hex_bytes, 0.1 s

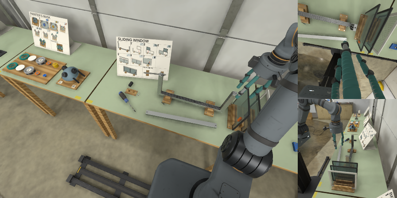R 458 556 426, -10 99 -2, 82 9 56, 68. Base. Camera 880, 0 82 57, 100 0 0

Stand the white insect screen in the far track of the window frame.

7A08AB80480986C9D6B81800800800
